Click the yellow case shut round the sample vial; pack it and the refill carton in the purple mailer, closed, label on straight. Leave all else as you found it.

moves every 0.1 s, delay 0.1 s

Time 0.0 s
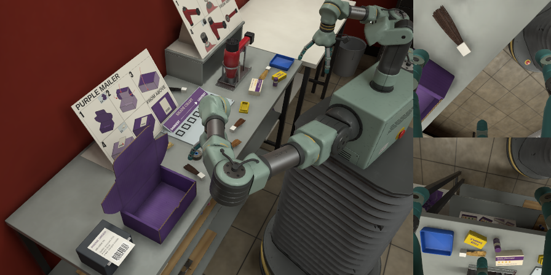C544 R623722602500600500425500434142t500418647i571541647m429541647e692678603 L503732460500600500575500566142t500582647i571459647m429459647e512672390

R501499499 L501499499
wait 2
L501499499501499500500
R501499500 L501500500503497500500
L501502501504496500500e501510498
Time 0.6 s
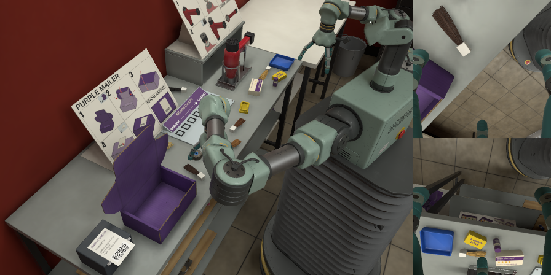C544 R623722601500600500425500434142t500418647i571541647m429541647e692678603 L503732460500600500575499567142t500582647i571459647m429459647e513672390

L501503503505495499500
L501504504505494499500e501510497
L501505507507493498500e501517496
L501506509508492498500
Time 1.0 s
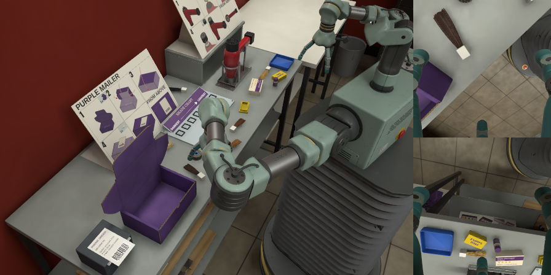C544 R623722602500600500425500434142t500418647i571541647m429541647e692678603 L503733462501600505571495570142t500582647i571459647m429459647e513677388

L501507513509492497500
L502507516510492497500
L503507521510492497500e496527504
L504507525511492497500e496530507
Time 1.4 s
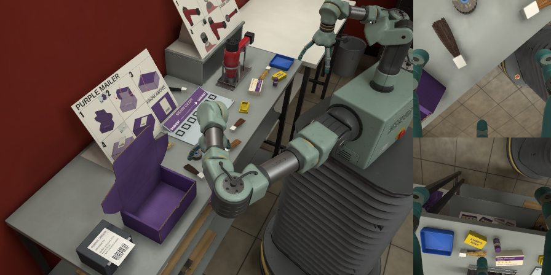C544 R623722602500600500425500434142t500418647i571541647m429541647e692678603 L504735466503599515564487575142t500582647i571459647m429459647e513685388

L506506531512493496500e494532511
L507504537512494495500e490536519
L509502542512495495500e488536524
L510499547512496495500e486535529
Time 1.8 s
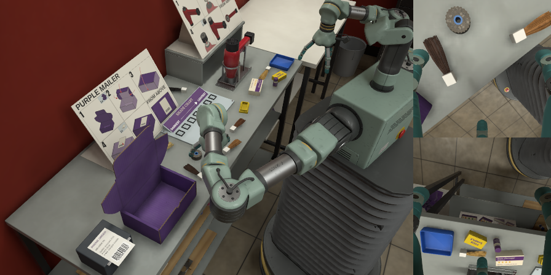C544 R623722602500600500425500434142t500418647i571541647m429541647e692678603 L505738476506596527558475578142t500582647i571459647m429459647e510695393

L513496552512497496500e484530535
L515492556512499496500e483527539
L517488559511500497500e481522545
L520484561511501498500e480515551
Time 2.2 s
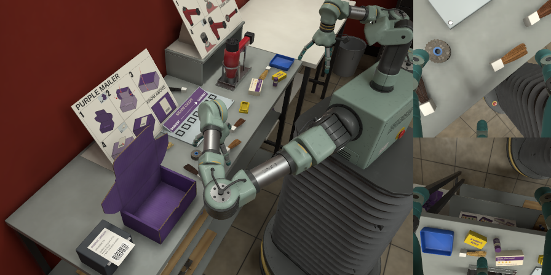C544 R623722602500600500425500434142t500418647i571541647m429541647e692678603 L509737492510592538554463575142t500582647i571459647m429459647e506703404

L522480562510502499500e479507554
L524477561509503500500e480501557
L526473560508505501500e481494559
L528471558507505503500e482487559
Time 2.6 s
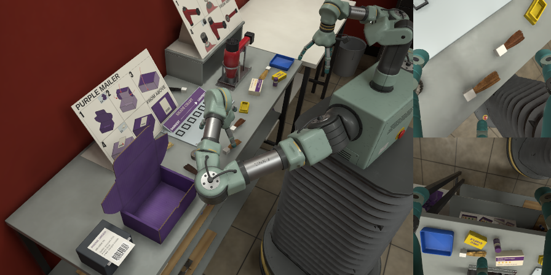C544 R623722602500600500425500434142t500418647i571541647m429541647e692678603 L516731511512588547555455570142t500582647i571459647m429459647e500704420

L529469555506505504500e484480559
L530468551505505506500e487475560
L530467547505505507500e490468556
L529468543504505508500e493464553
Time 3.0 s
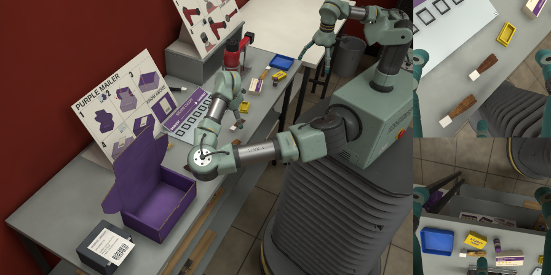C544 R623722602500600500425500434142t500418647i571541647m429541647e692678603 L524722528512585551560453564142t500582647i571459647m429459647e496698438

L528469538503505509500e496458549
Re498499500 L527471534502504509500e499458546
L525472530502503510500e502457543
L523474526502502510500e504457537
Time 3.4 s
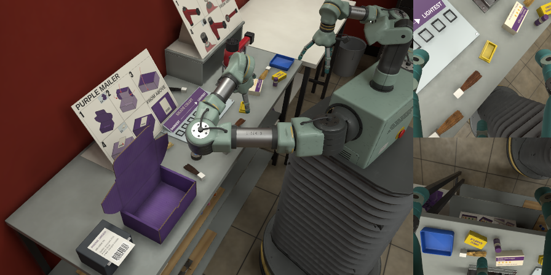C544 R623722602500600500425500434142t500418647i571541647m429541647e692678603 L533713540506584553568457560142t500582647i571459647m429459647e495685453

L520475522502502510500e506456531
L517478518502502510500e508459527
L515481515501501510500e509463525
L512483513501501509500e509468521
